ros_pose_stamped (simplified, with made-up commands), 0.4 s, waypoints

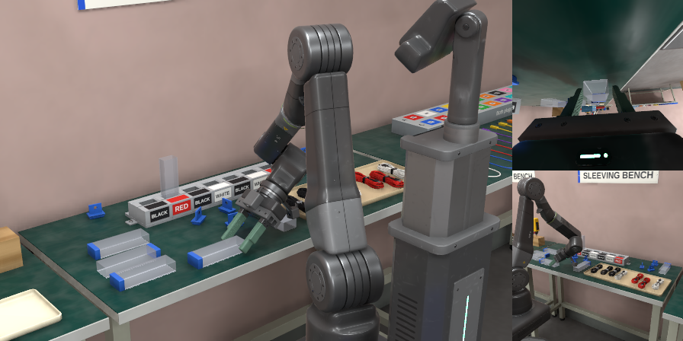R 373 22 22, 0 77 -64, -100 0 0, 55. Base. Camera -789 907 739, 73 -59 -35, -63 -77 -1
pose: {position: {x: 0.3731, y: 0.0215, z: 0.0217}, orientation: {x: -0.641, y: 0.639, z: 0.301, w: 0.299}}
gripper: {position: 0.0550}
base: {forward: 0.0000, left: 0.0000, turn_left: 0.000}

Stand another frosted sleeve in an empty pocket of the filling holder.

pose: {position: {x: 0.3731, y: 0.0215, z: 0.0177}, orientation: {x: -0.646, y: 0.636, z: 0.299, w: 0.297}}
base: {forward: 0.0000, left: -0.0007, turn_left: 0.000}
